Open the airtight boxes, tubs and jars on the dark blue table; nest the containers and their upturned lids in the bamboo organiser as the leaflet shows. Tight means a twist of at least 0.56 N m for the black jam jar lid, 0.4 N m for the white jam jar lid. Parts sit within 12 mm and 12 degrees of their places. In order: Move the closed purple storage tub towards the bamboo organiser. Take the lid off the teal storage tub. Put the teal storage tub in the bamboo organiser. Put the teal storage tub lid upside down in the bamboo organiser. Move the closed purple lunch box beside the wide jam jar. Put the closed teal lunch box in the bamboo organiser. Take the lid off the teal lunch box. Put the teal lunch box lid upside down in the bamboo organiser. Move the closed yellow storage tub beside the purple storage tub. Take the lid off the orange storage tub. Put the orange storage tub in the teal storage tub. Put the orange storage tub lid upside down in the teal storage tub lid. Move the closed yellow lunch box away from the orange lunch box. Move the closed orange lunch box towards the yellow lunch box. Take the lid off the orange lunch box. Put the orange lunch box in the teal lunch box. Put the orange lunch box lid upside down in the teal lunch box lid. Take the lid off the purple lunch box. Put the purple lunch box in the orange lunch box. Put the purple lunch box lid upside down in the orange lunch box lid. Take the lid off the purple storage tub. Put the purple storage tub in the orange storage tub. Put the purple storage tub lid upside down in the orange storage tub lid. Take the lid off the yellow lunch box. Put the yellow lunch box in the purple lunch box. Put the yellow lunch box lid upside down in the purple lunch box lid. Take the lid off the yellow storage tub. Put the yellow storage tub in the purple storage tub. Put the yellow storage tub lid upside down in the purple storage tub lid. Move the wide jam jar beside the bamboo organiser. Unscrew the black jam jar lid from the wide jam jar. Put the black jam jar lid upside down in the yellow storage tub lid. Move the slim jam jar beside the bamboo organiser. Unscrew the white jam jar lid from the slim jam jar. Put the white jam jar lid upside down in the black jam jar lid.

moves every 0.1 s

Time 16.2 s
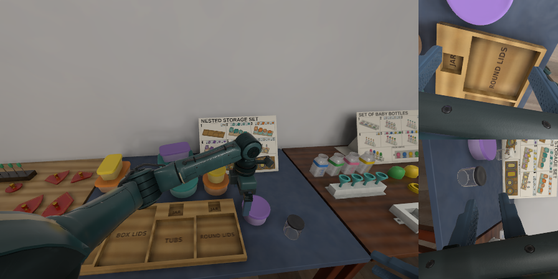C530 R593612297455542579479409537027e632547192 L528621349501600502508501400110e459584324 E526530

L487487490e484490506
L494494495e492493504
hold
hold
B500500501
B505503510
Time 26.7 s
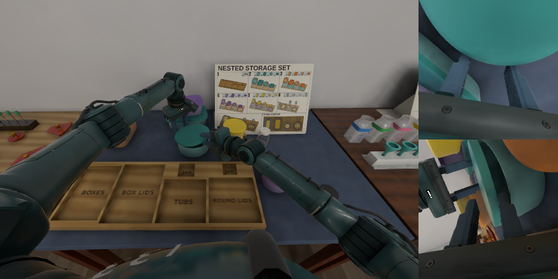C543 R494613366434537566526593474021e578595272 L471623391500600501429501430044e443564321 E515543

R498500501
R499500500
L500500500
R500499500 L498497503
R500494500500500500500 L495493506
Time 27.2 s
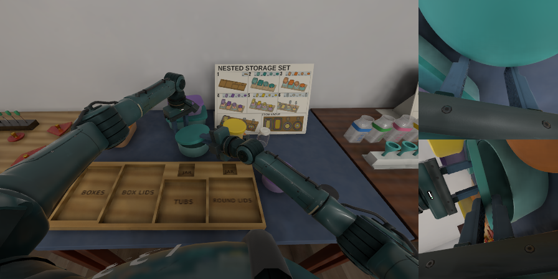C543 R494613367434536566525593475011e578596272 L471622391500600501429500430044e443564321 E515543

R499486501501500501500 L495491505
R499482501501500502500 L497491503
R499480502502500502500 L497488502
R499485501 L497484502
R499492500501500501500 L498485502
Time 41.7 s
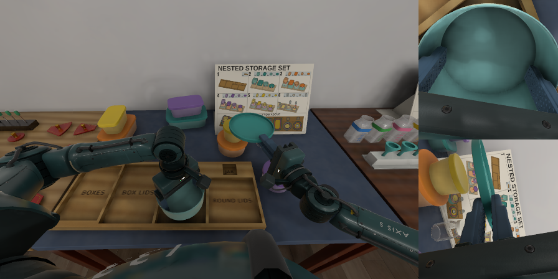C543 R540590342465499594501400499010e619583245 L481622312500600501429501430100e407578303 E515543

L500515501
L500515500
L500512500
L500507500500500500490
L500503500500500500490
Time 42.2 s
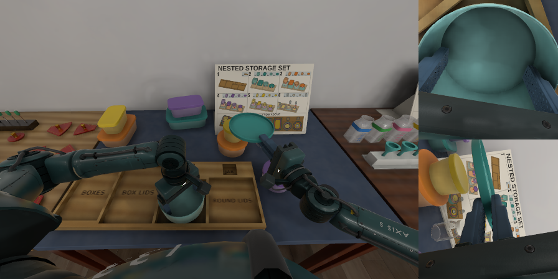C543 R540590342465499594501400499010e619583245 L481628312501600501429501430091e406580301 E515543

L500501500500500500490
L500500500500500500491
hold
hold
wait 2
R499500497500496500500 L500494500
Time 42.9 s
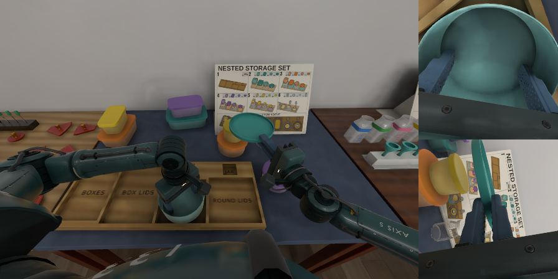C543 R540590342465499594501400499010e619583245 L481628312501600501429501430081e406580301 E515543

R499500494500491500500 L500487500
R499500489501484500500 L500478500
R498500485501478501500 L500471500
R498502485500479500500 L500473500
R498504488499483499500 L500479500e502488508
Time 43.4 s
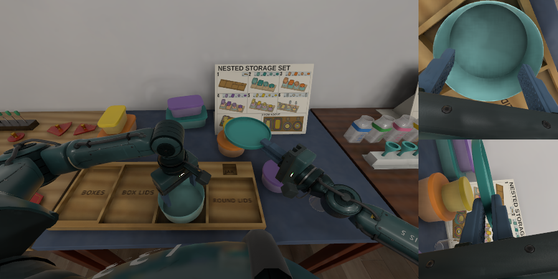C543 R539590336438498579502400499010e621586234 L481616312501600501429501430081e407576304 E515543

R499504490499486499500 L500482500e502484509
R501502490500487500500 L500482500e500483508
R501500487501483501500 L500478500e500479509
R500502482500475500500 L500468500e500472511
R500502477500471500500 L500460500e502464512
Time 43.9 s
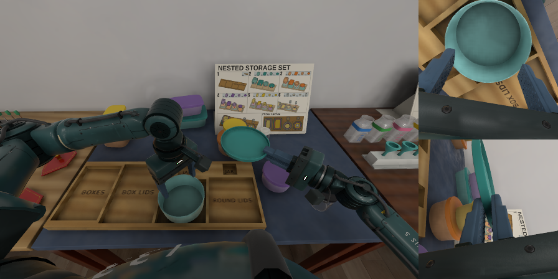C543 R539592328416499554501400500010e612599228 L481603311500600501429501430081e407564309 E515543

R501500477501471500500 L501458500500501500500e501462510
R502500480500475500500 L504461502500505500500e504463509
R501500486500483500500 L512468506500512500500e512469511
R500501492500490500500 L521477511500522500460e521479513
R500501497500495500500 L531486516500533500460e530480516
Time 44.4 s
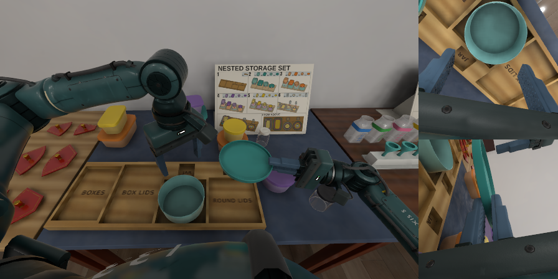C543 R540593319402499518501400500010e611598236 L486585314500600501417501445077e413548315 E515543

L539494520500540500460e538485516
R501500500 L542499522500544500460e541494514
L539502521501542500461e538498511
R500500500 L530506516501533500500
L521507511501522499500
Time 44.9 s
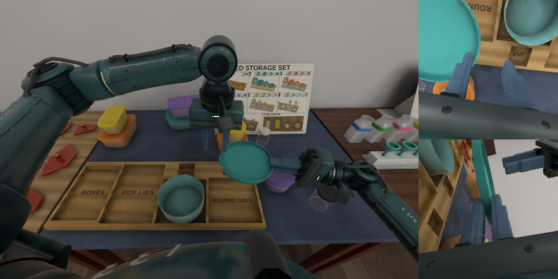C543 R540592319401499517501400500010e611597236 L506583324499600501401499516032e432543322 E515543

L511508506500511499500
L504506502500504500500
hold
hold
hold
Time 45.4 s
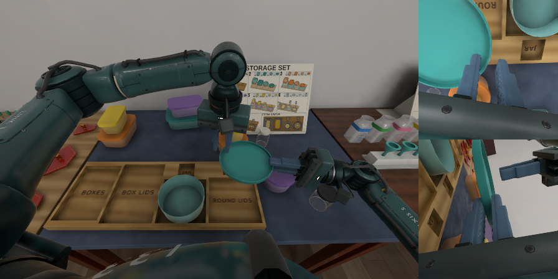C543 R540592319401499517501400500010e611597236 L509586326499600501404499526020e435544323 E515543

L499507501501500500500
L499514501
L500514501
L500510500
L500506500
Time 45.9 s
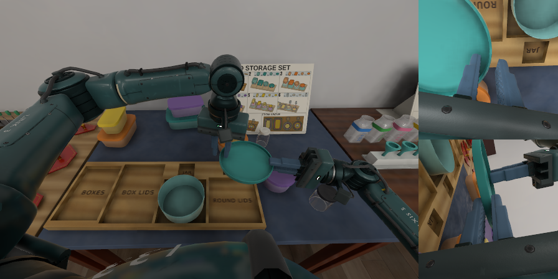C543 R540592319401499517501400500010e611597236 L509591326499600502404499526020e435547323 E515543

L499503500500500500480
hold
hold
hold
hold
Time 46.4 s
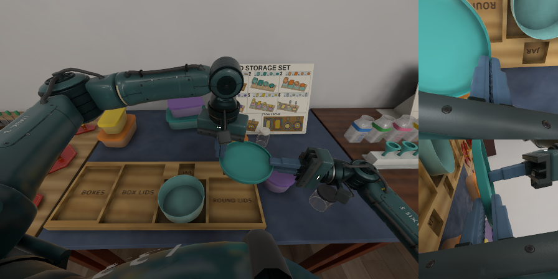C543 R540592319401499516501400500010e611597237 L509592326499600502404499528002e435547323 E515543

L500500501
hold
hold
R500500500500501500517
hold
hold
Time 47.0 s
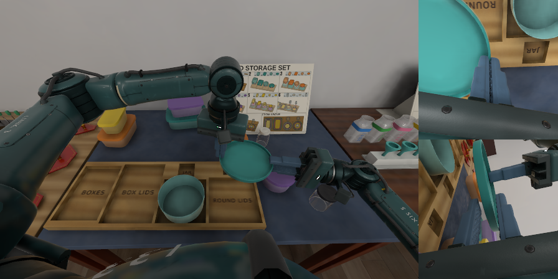C543 R540592319401499516501400500025e611597237 L509592326499600502404499527001e435547323 E515543

hold
R503500499
R509500498
R518500497 L500503500500502500500
R526500496 L500510500500506500500
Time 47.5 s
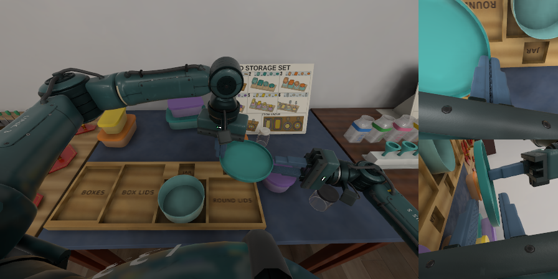C543 R545592318401499517501400500027e613596235 L509592326499600502404499528001e435548323 E515543

R526500496 L499520500500511500500
R520500497 L498531500500516500500
R512500498 L497540499500521500500
R505500499 L497546499500524499500
L498544499500522499500
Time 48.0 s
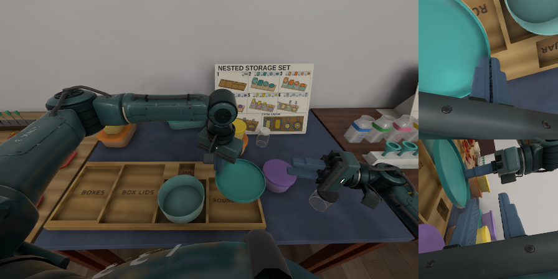C543 R554592317401499517501400500027e615594232 L508611326500600502418499558001e433557321 E515543

L498536500500516500500
R500500500 L499524500500510500500e499508498
L500514500500505499500e499503499
L500507500
L500502500500500500500
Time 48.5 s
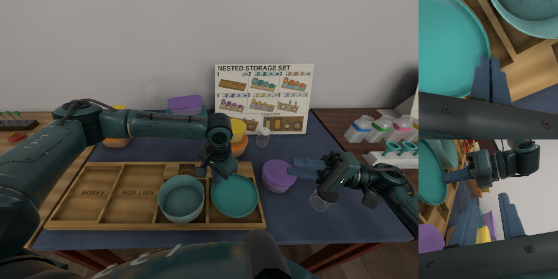C543 R554592317401499517501400500027e615594232 L508623326500600501430499571001e432561320 E515543

hold
hold
hold
L500505499500501499500
L500511499500503499500
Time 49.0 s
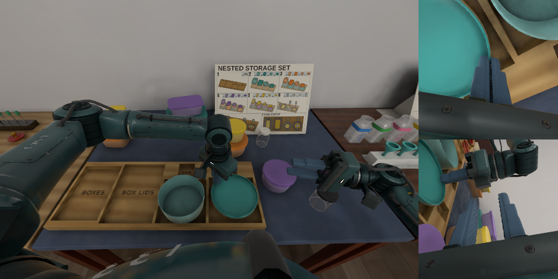C543 R554592317401499517501400500027e615594233 L508625326501600501431500572001e432562320 E515543

L499516499500503499500
L500517500500502499500
L500513500
L500507500500500500512
L500503500
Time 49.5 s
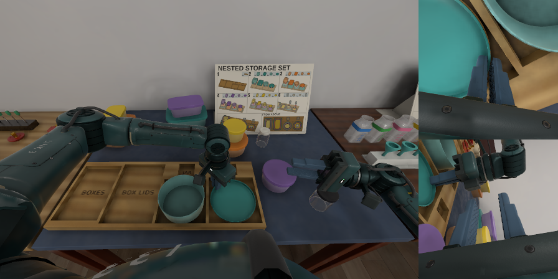C543 R554592317401499517501400500027e615594232 L508631326502600501433500574010e432565319 E515543

hold
hold
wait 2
L500496500
L500490500
L500481500
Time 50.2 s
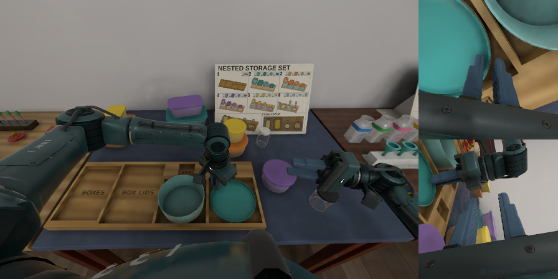C543 R554592317401499517501400500027e615594232 L508629326502600501433500574013e432564319 E515543

L500475500
L500472500
L500472500
L500478500
L500486500
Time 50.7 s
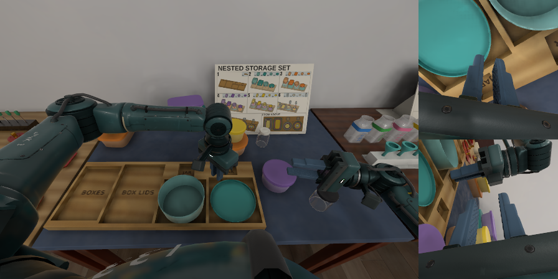C543 R554592317401499517501400500027e615594233 L508615326502600501433500574013e431558321 E515543

L499494500
hold
hold
hold
B501502505
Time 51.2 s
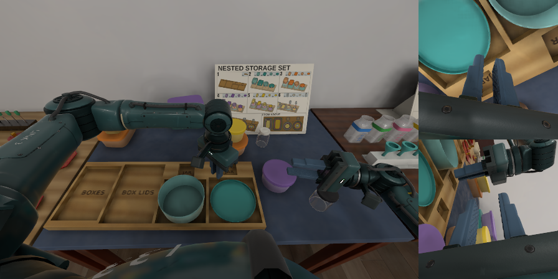C543 R554592317401499517501400500027e615594232 L507614326501600501433500574013e431558321 E515543

B504507518
L500500501 B509514536
B513521551
B515524558
B514524558
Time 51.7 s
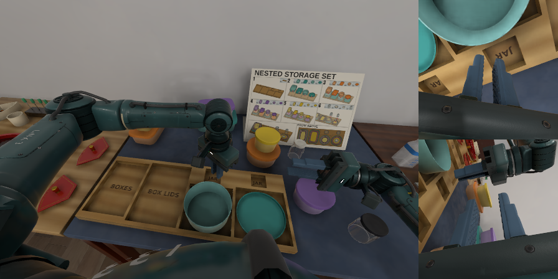C543 R554592316401499517501400500027e617594228 L508614326502600501433500574013e435557321 E515543

B512521550
B509515536
B505507518
hold
hold
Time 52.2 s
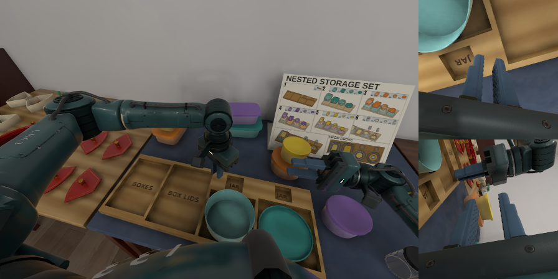C543 R554592317401499517501400500027e615594233 L508613326502600501433500574013e431558321 E515543

hold
hold
R498494507496502503497 L495496502500496500500
R496487515491505506500 L489491505500491500500
R493477526485509510500 L480484510500484500500
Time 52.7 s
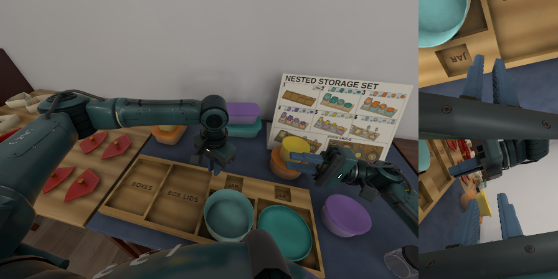C543 R552588321403495522508401509024e615594234 L504611327502600501426500567013e429557320 E515543

R491468537479512515500 L472478514500478501500
R490463544473514520500 L464472516499472501500
R490463548470514523500 L460469518499469501500
R492466549468514525500 L463471517500470501500
R494472548467513527500 L469476515500475501500
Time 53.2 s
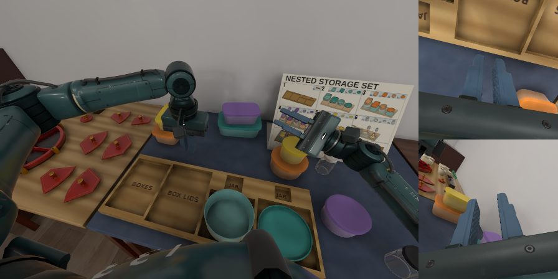C543 R548569346418478553551431551024e612593244 L485595336500600502402500519013e413550316 E515543

R496481546467512529500 L478483511500482501500
R497490544468512530500 L486489507500488500500
R497500541468512531500 L493495503
R497508538469511531500
R497515535470511532500 L500500500500500501500
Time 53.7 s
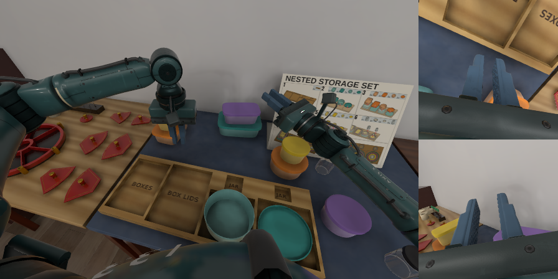C543 R545567369445479581582507557024e608590256 L479591339500600501400500505013e409548313 E515543

R496520532470511533500
R495524528471512534500
R494526524472513534500
R493530520473513534500
R492531516474515533500e463516510
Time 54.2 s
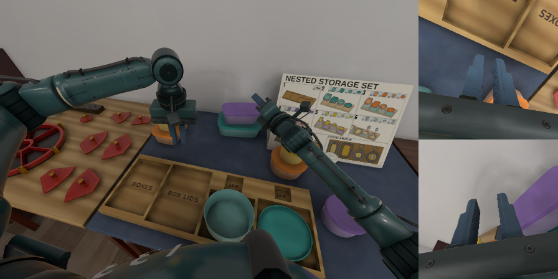C543 R542582383474502596560578515024e594594264 L479591339499600501400499504013e409548313 E515543

R491533510475517533500e457519507
R490534506477518532500e451519504
R490534503479518528500e450515503
R491530503482517524500e454509503
R493524505487514518500e465502505
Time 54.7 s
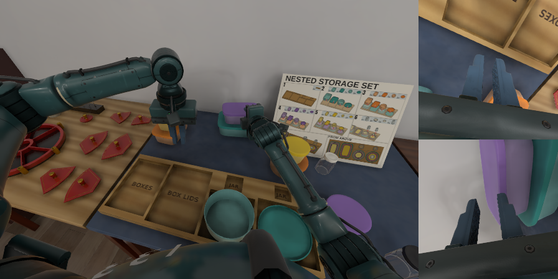C543 R537599386496533594508594468024e569603267 L479591339499600501400499504013e409548314 E515543

R496518507492510511500
R498510508496505505500
R499504507
R500501504
hold
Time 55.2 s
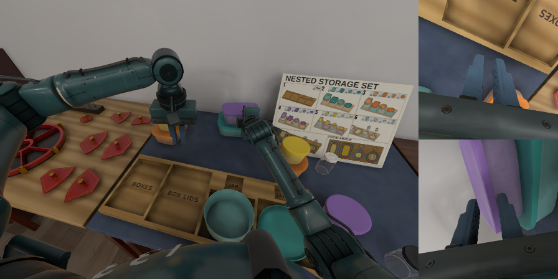C543 R536603389500538593499593462024e562601270 L479591339499600501400499504013e409548313 E515543

hold
R500502504
R501505509501500500500
R501507514
R500508516
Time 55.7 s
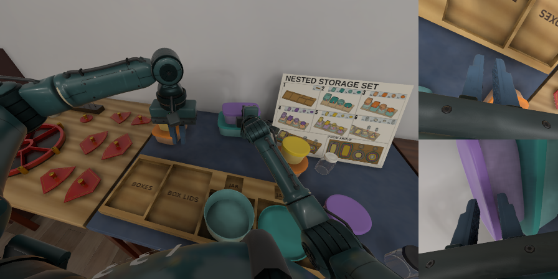C543 R536606394500537593499593463024e560599272 L479591339499600501400499504013e409548313 E515543

R500505513
R500502508500500500476
hold
hold
hold
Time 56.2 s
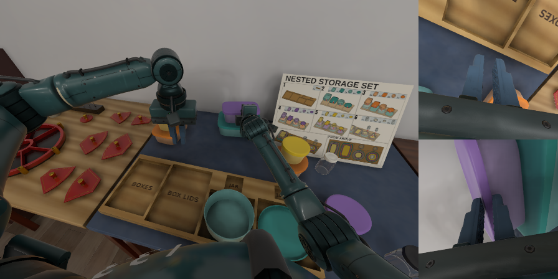C543 R536606397500537593499593463012e559596275 L479591339499600501400499504013e409548313 E515543

R500500499501500500500
R500493498505500500500
R500486496510500500500
R500481497510500500500
R500482498506500500500
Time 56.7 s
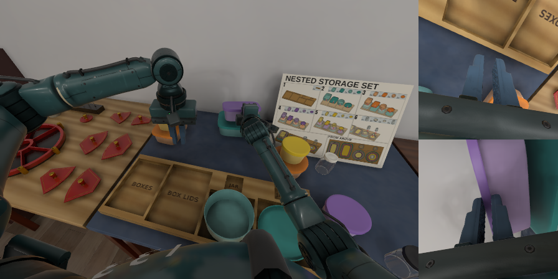C543 R536600396500525597499597475010e559599272 L479591339499600501400499504013e409548313 E515543

R500487500503500500500
hold
hold
hold
R500494500e505498502
R500489500
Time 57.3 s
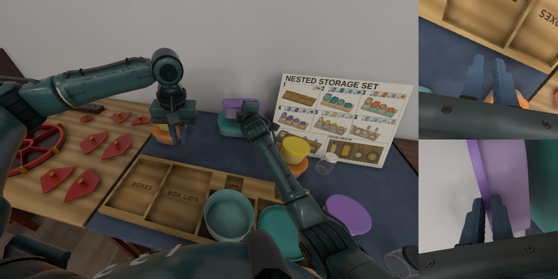C543 R536597396500524597499597476010e559599272 L479591339499600501400499504013e409548313 E515543

R500484500
R499481499
R500483500
R500487500
R500492500
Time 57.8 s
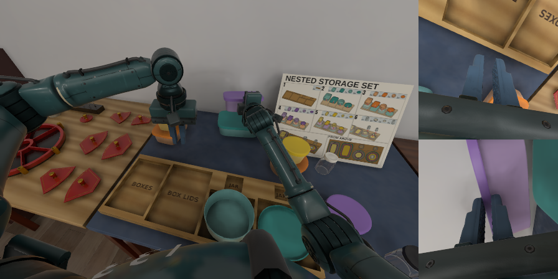C543 R536589395500524597499597476010e561597274 L479591339499600501400499504013e409548313 E515543

hold
hold
hold
R500498500 L500498500e500496500
R500492500e502491500 L500491500e499488500
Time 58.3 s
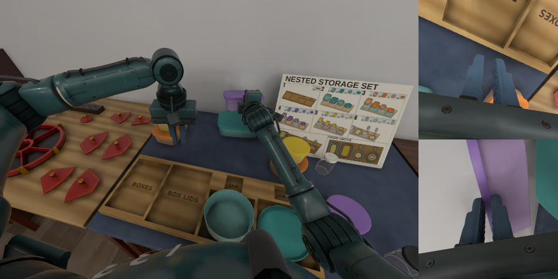C543 R536588395500524597499597476010e561597274 L479591339499600501400499505013e409548313 E515543

R500484500e502483501 L500483500e499481500
R500477500e501479501 L500477500e500478500
R500473500e501478501 L500474500e500478500
R500476500e501479501 L500477500e500479500
R500480500e500480500 L500480500e500480500
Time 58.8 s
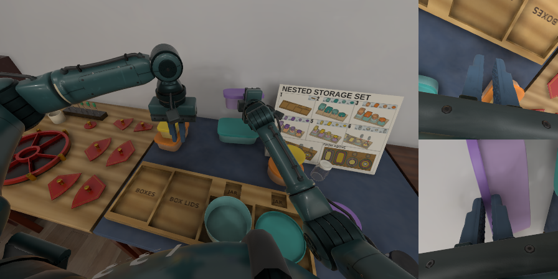C543 R536586396500524597499597476010e561597275 L479589339499600502400499504013e409547314 E515543

R501482500e500481499 L500482500e500481500
R500486500e500482498 L500486500e500483500
R500493500e500490498 Le500490500
R500499500e499498499
hold
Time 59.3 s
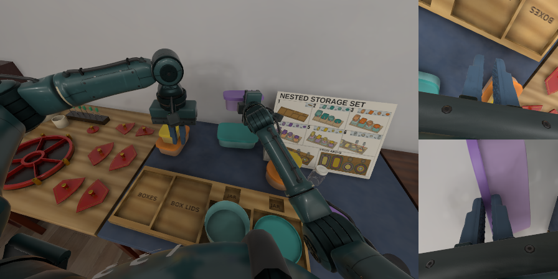C543 R536588396500524597499597476010e561596274 L479592339499600501400499504013e409547313 E515543

hold
hold
hold
R503494498500500501500
R507487495500501503500
R516479490500504506500
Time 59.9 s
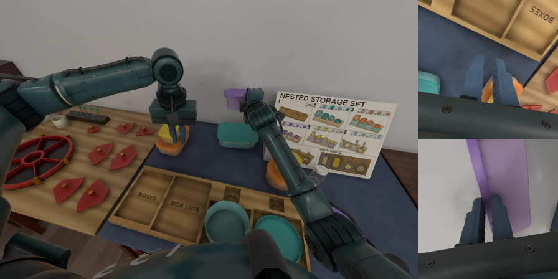C543 R538585394500524597497597476010e562597274 L479591339499600501400499504013e409547313 E515543

R525473484501507510500
R535471477501509512500
R543474472500511513500e511509489
R547487469500512512500e512512484
R547502468500512510500e509517479
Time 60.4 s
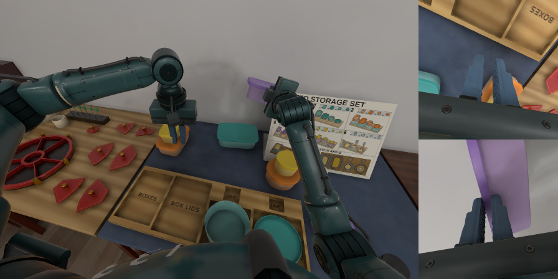C543 R558573381511525596472594479010e567602268 L479591339499600501400499504013e409547313 E515543

R545518468500512508500e507522472
R543528467500512506500e506523466
R542534465499512505500e505522462
R542536463499512504500e504520460
R541535461499512502500e503518458
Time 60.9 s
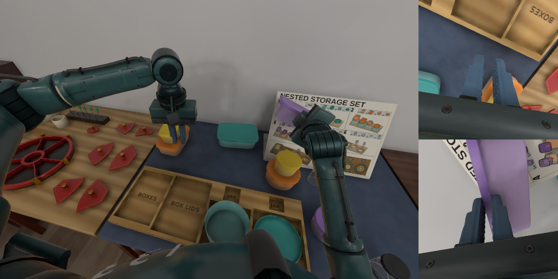C543 R582588362529528591458589486010e570614249 L479591339499600501400499504013e409547313 E515543

R539533459499511501500e502516457
R539532457498511501500e502513457
R538530456498511500500e501510457
R537527454498511499500e500507456
R536525451498510498500
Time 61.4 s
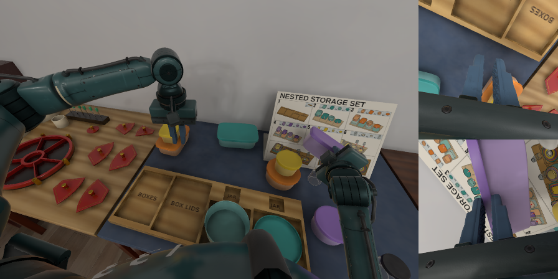C543 R603605338547532582455589492010e572620225 L479591339499600501400499504013e409547313 E515543

R535523450498510497500
R534522449497510497500e496499456
R533519447496510496500e496496456
R532516446496510495500e494493457
R531514445496510494500e491491458
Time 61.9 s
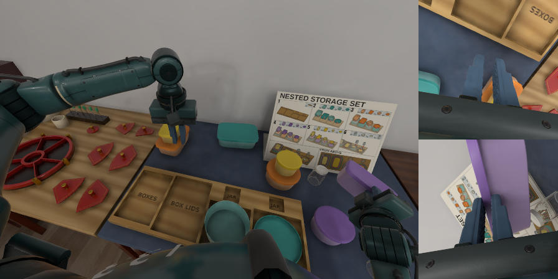C543 R622616309564532570460591495010e570619200 L479591339499600501400499504013e409547313 E515543

R530512443496509493500e489489459
R528512442496508493500e485487460
R526513443495508493500e481486464
R524516445495508492500e468489476
R522519448495507491500e462492486
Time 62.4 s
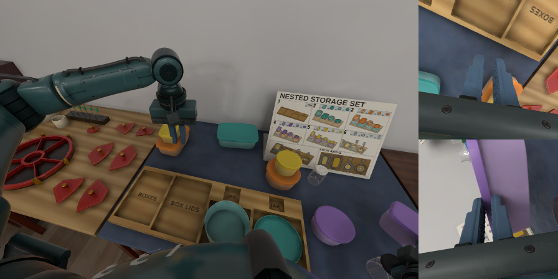C543 R637623277578528557472596492010e560612180 L479591339499600501400499504013e409547314 E515543

R516521458495505493500e468495493
R511519470497504495500e473499502
R507514483498503497500e480502507
R503509493e489502506
Re496501503
